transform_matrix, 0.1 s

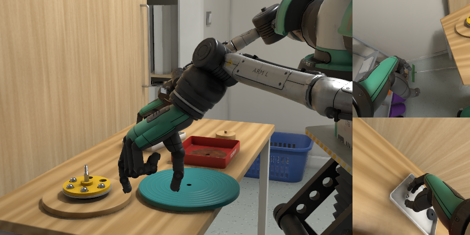R 428 -617 838, -2 0 -100, 91 -41 -2, 26, tips 15 26 125, 23 67 125, 6 67 125, -10 40 66, -21 40 59. L 422 199 1000, 0 0 -100, -100 0 0, 40, tips 15 -9 124, 15 -85 126, 6 -44 74, -10 -40 66, -21 -39 60. Base. Camera 416 922 1292, -5 -97 -25, -100 5 -1
right matrix: 0.408 0.913 -0.021 0.428 0.913 -0.408 -0.001 -0.617 -0.009 -0.019 -1.000 0.838; gripper: 0.026; thumb: 0.015 0.026 0.125; index: 0.023 0.067 0.125; middle: 0.006 0.067 0.125; ring: -0.010 0.040 0.066; little: -0.021 0.040 0.059
left matrix: 0.002 -1.000 0.000 0.422 -1.000 -0.002 -0.001 0.199 0.001 0.000 -1.000 1.000; gripper: 0.040; thumb: 0.015 -0.009 0.124; index: 0.015 -0.085 0.126; middle: 0.006 -0.044 0.074; ring: -0.010 -0.040 0.066; little: -0.021 -0.039 0.060
base: 0.000 0.000 0.000

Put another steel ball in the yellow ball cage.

right matrix: 0.408 0.913 -0.020 0.428 0.913 -0.408 -0.001 -0.618 -0.009 -0.018 -1.000 0.824; gripper: 0.024; thumb: 0.015 0.028 0.124; ring: -0.009 0.040 0.066
left matrix: 0.002 -1.000 0.000 0.422 -1.000 -0.002 0.000 0.199 0.000 0.000 -1.000 1.000; gripper: 0.041
